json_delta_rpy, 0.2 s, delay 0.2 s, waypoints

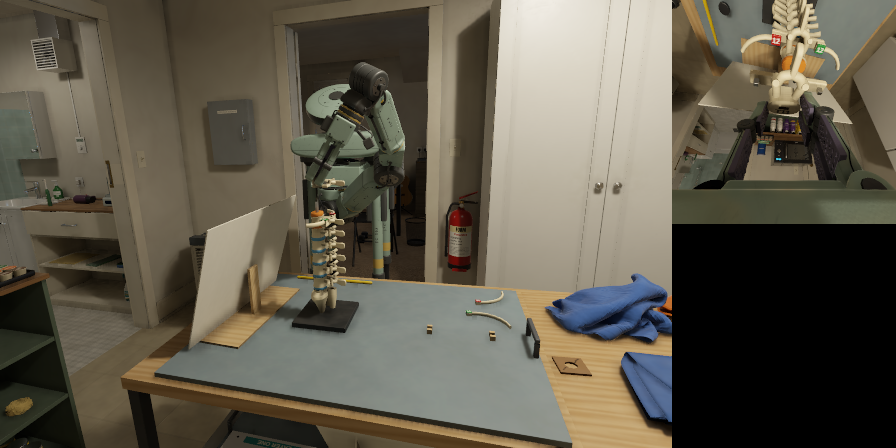R 731 106 1246, 10 -51 -85, 98 19 0, 39. Base. Camera 1627 412 1355, -93 -28 -24, -27 96 -4

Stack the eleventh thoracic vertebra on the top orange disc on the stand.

{"arm": {"position": {"x": 16.5, "y": 0.5, "z": -22.0}, "rotation": {"roll": -0.7, "pitch": 0.5, "yaw": -0.1}, "grip": 0.26}, "base": {"forward": -0.4, "left": 0.4, "turn_left": 0.0}}
